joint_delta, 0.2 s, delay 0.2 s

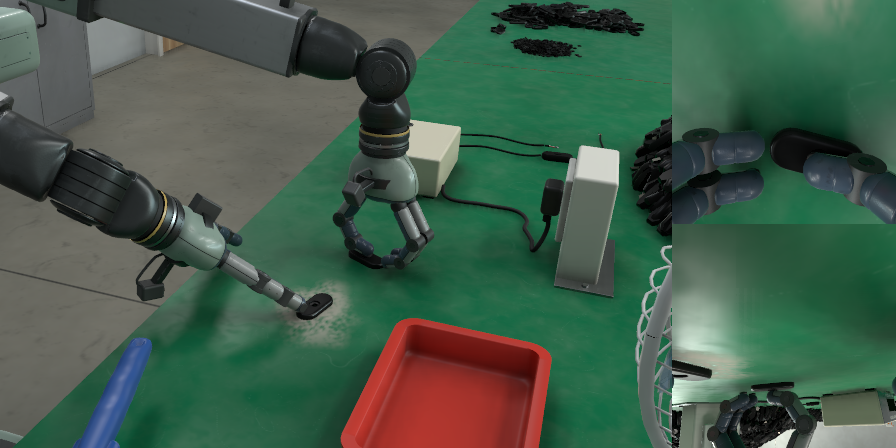R joints -17 64 62 58 -36 -169, 566 112 21, 42 65 -63, -83 56 3, 126, tips 0 -76 146, 12 74 147, -12 74 147. L joints 5 78 225 1 -76 -21, 684 223 6, 4 -1 -100, -96 26 -4, 20, tips 0 19 129, 12 -18 131, -12 -18 131. Torso joints 635. Camera 891 -609 475, -27 85 -44, 95 32 4

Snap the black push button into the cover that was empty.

R509571520356378652492t500514505i500500500m500500500 L505514488502490495505t500505505i500500500m500500500
